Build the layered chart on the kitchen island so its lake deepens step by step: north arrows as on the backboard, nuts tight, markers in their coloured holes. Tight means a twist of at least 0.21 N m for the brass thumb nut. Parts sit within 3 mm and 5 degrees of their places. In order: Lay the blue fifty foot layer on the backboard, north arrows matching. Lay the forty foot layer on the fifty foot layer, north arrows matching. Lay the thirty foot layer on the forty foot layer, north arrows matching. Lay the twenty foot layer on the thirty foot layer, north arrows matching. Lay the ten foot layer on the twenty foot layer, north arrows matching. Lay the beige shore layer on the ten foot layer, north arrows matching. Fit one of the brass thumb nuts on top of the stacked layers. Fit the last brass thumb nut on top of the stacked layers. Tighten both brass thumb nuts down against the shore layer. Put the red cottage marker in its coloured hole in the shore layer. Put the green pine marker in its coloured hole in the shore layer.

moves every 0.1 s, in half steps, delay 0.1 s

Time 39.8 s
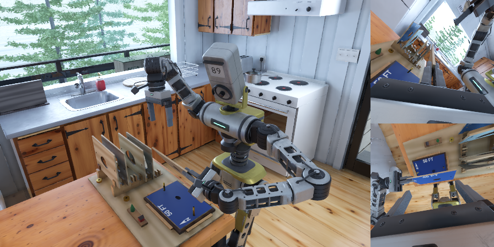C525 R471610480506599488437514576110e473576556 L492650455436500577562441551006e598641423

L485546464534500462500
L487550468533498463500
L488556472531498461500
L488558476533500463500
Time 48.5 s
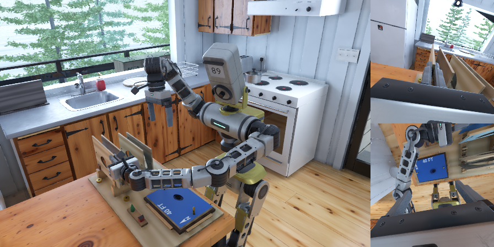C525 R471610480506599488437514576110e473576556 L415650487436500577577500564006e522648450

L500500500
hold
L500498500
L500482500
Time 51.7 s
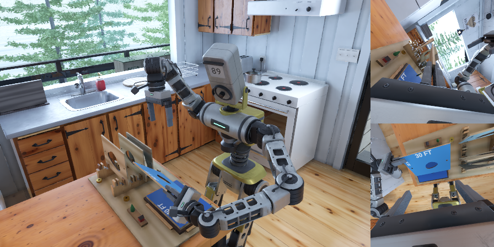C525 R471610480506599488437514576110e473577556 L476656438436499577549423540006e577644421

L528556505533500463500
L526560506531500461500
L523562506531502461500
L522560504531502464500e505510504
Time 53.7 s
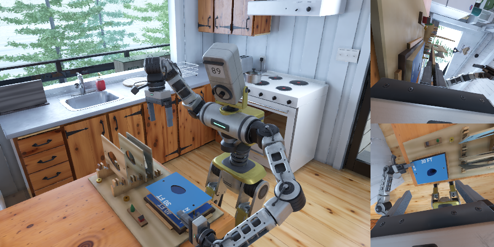C525 R471610480506599488437514576110e473576556 L485686440436500577500400500006e579652422

L502510499
hold
hold
hold
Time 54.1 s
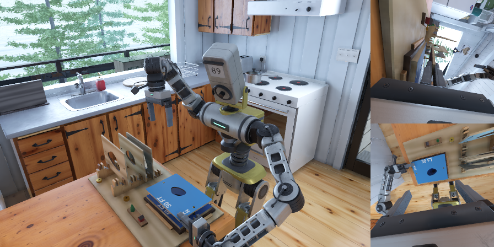C525 R471610480506599488437514576110e473576556 L485688440436500577500400500006e579653422

hold
L500502500498500504500
L500506500493500507500
L500510500490500510500
L500508500491500509500
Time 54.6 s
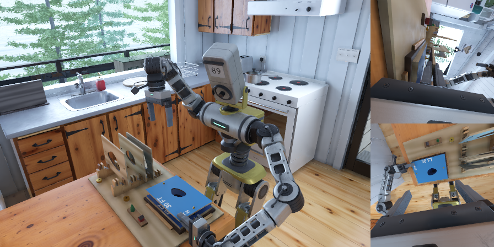C525 R471610480506599488437514576110e473576556 L485689440436501577504400504006e579654422

L498504501496500505500
hold
L500500500
hold
L500500500500500500519
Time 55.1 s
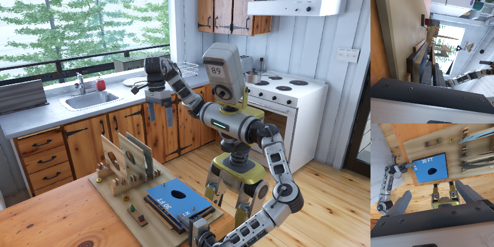C525 R471610480506599488437514576110e473576556 L485690440436501577507401507006e578654423

L500498500504500495500
L500498500509500491500
L500500500511500492500
L502500499510500493500
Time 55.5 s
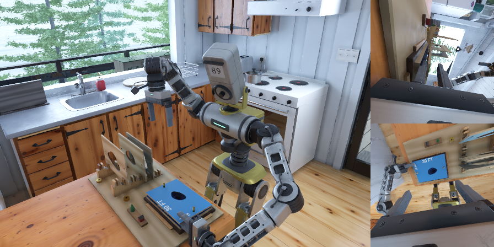C525 R471610480506599488437514576110e473576556 L485690440436501577503400505025e578654423

L509500491507500495500
L515500482
L519500475
L521500473
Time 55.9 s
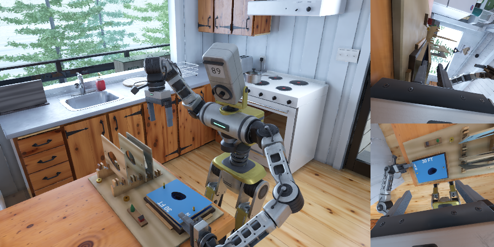C525 R471610480506599488437514576110e473576556 L487690438436500577500400499025e579654423

L522500475
L518498477
L511500488
hold
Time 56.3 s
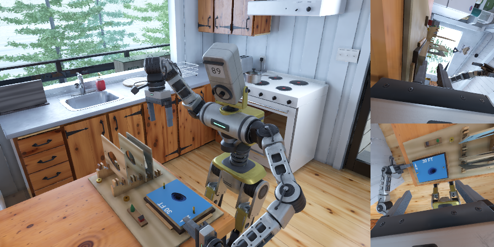C525 R471610480506599488437514576110e473576556 L491690432436500577500400500025e580654423

L500500500
hold
L500496500498500501507
L498474501492500510500
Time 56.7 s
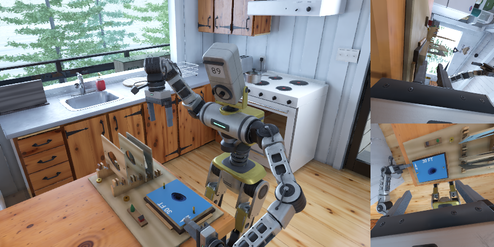C525 R471610480506599488437514576110e473576556 L492690432436500577500400500025e580654423

L500450503483500521500
L493428515471500532500e524466493
L485418527464500542500e525464494
L473426546461500549500
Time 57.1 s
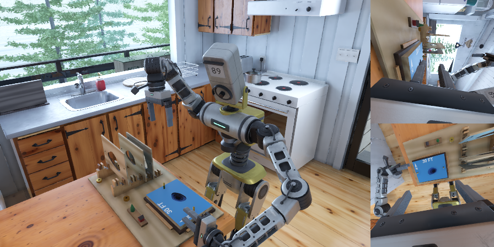C525 R471610480506599488437514576110e473576556 L491678434436500577519403516032e584650422

L463440562459500550500
L457450574459498550500
L453454579459498550500
L447462588460500547500
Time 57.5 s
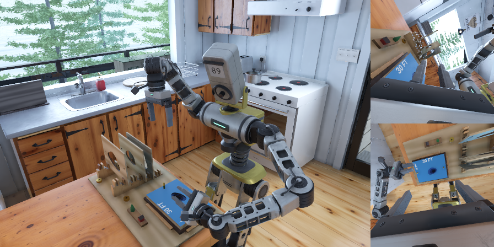C525 R471610480506599488437514576110e473576556 L482665448436500577552426543032e586647421

L441470594462500546500e458506500
L437482598465500541500e445508502
L435490599469500539500
L433494600470500538500
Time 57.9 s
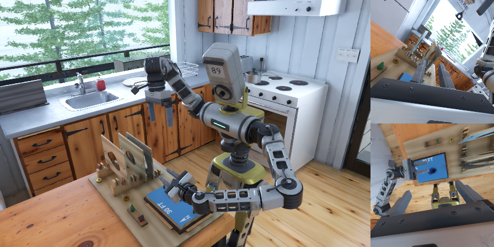C525 R471610480506599488437514576110e473576556 L469659469436500577571462559032e577649421

L434494597471500535500
L436496593475500530500
L440498586478498525500
L451498566489498515500
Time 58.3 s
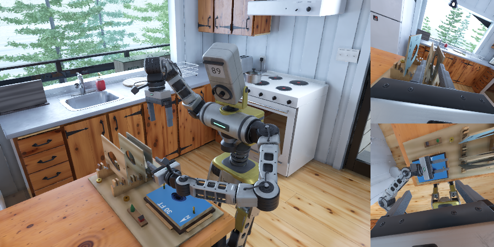C525 R471610480506599488437514576110e473576556 L455658490437500577577494563032e561654425

L463500545496500505500
L480502524
hold
hold
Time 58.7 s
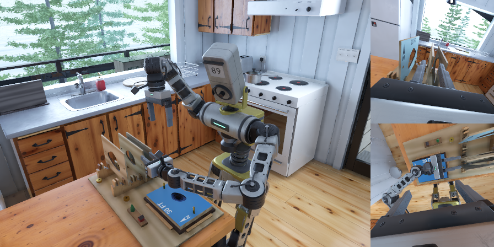C525 R471610480506599488437514576110e473576556 L448658499436500577577500564032e550656430

hold
L490500510
L482500523
L476500532e469494515
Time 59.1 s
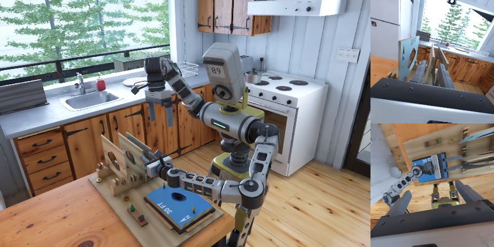C525 R471610480506599488437514576110e473576556 L447658500436500577577500564032e549656430

L471500532
L475502530
L478502525
L488500514
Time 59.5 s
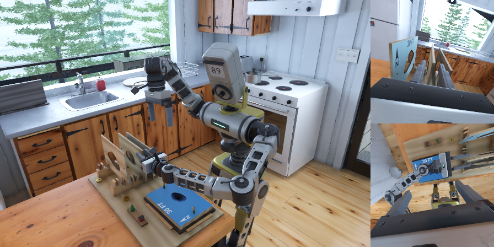C525 R471610480506599488437514576110e473576556 L441658507436500577577500564032e542655434

L496500505
hold
L500500500500500500468
L500500500
hold
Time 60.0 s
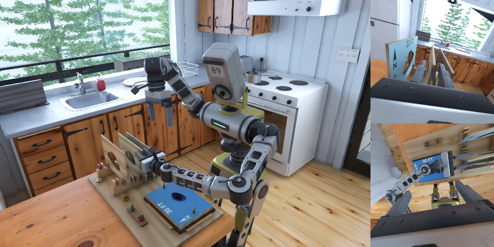C525 R471610480506599488437514576110e473576556 L440658508436500577577500564022e541656435

hold
hold
hold
L500484500
L500468500
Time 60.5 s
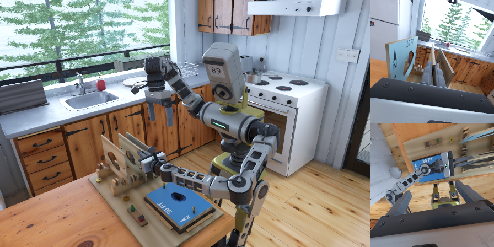C525 R471610480506599488437514576110e473576556 L440658508436500577577500564006e541656435

L500450500
L502444499
L502448499
L500460500
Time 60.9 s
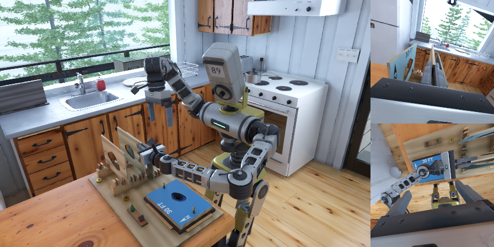C525 R471610480506599488437514576110e473576556 L440647508436500577577500564006e540648434

L500478500
hold
L500500500501500502500
hold
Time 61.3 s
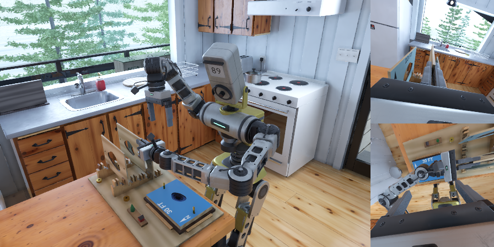C525 R471610480506599488437514576110e473576556 L440643508436500577577500564006e540645433

L502498496
L521496473
L542496449
L563496427
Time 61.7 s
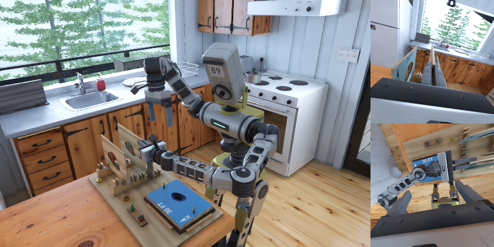C525 R470610480506599488437514576110e473576556 L443643504436500577577500564006e542645432

L574494414e593494459
L578494409
L577494407
L577494407
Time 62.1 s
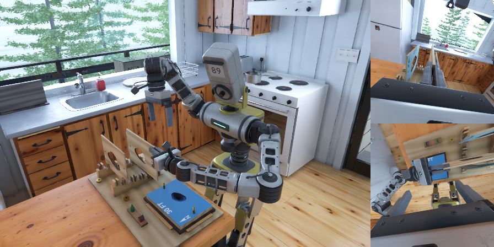C525 R471610480506599488437514576110e473576556 L459642486436500577577500564006e561644423

L577494407
L575498409505500497500e584490495
L569500410510500490500
L553508422521500478500
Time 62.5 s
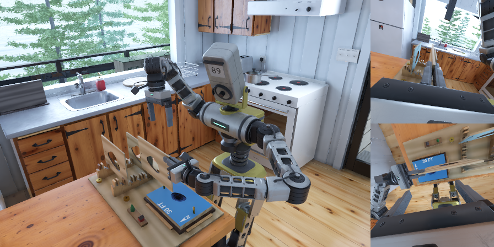C525 R471610480506599488437514576110e473576556 L476642466436500577577497564006e581643421

L534520437530500467500
L517526451535500459500
L509526460536498458500
L506530467535498459500
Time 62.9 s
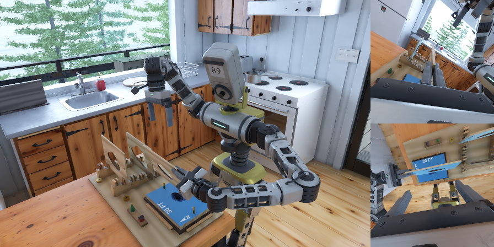C525 R471610480506599488437514576110e473576556 L483646453436500577572463559006e589642421

L505534469535500459500
L504538475536500460500
L504542478534500462500e492498499
L503546481531500461500e493502500
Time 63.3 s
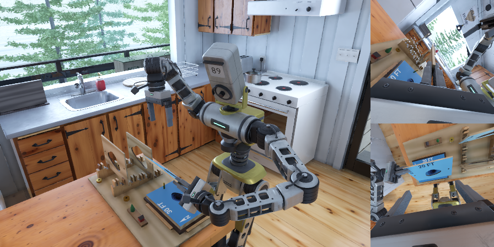C525 R471610480506599488437514576110e473576556 L484654446436499577555429545006e589643421

L503548481531500461500e490508500
L504556485533500463500
L502560486533500463500
L504562488533500463500
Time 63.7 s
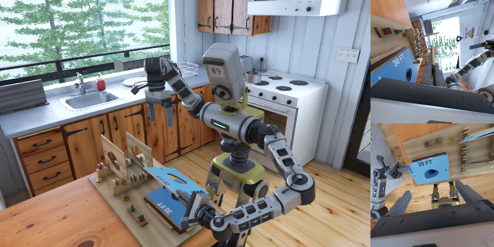C525 R471610480506599488437514576110e473577556 L485665442436499577531408525006e586644421

L503560491531500464500
L501556492525500470500
L501550494518500477500
L500542497511500485500
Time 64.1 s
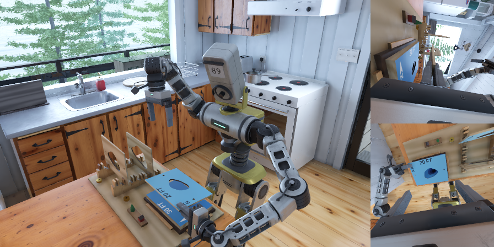C525 R471610480506599488437514576110e473577556 L485678440436499577507400505006e583649421

L500534500509500491500
L500520500
L500506500
L500498500500500500500
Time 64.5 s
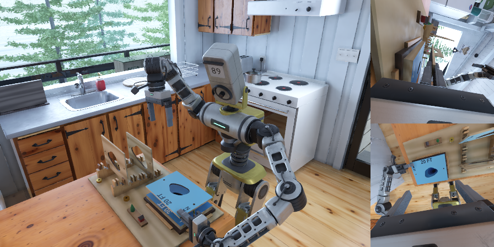C525 R471610480506599488437514576110e473577556 L486685440436499577501400500006e580652422

hold
hold
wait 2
L498504501
L498510501502498499500
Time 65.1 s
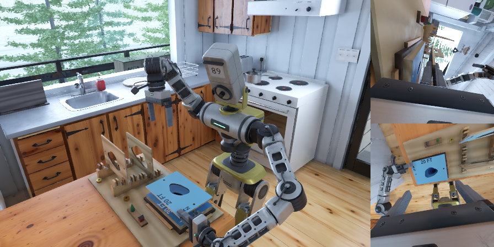C525 R471610480506599488437514576110e473577556 L486685440436500577500400500006e580652422

L500510500
L500510500
L500510500
L500508500
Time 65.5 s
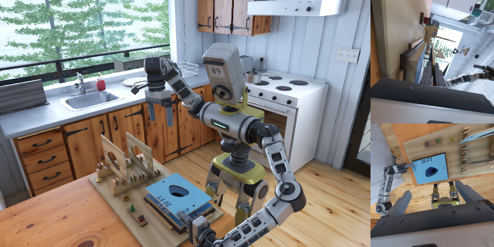C525 R471610480506599488437514576110e473577556 L485687440435500576500400500006e580653422

L500504500
hold
hold
L500504500498500504500
L500508500495500506500e496498501
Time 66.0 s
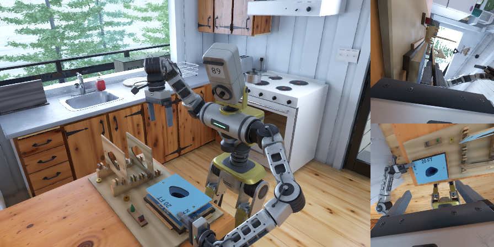C525 R471610480506599488437514576110e473577556 L485688440435500576500400500006e579653422

L500508500495500506500
L498506501495500506500
hold
L500502500
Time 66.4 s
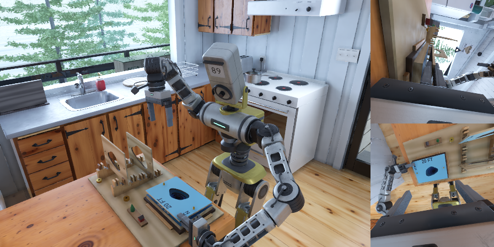C525 R471610480506599488437514576110e473576556 L485690440436501576505400505006e579654422

hold
hold
L500500500502500496510
L500498500505500494508
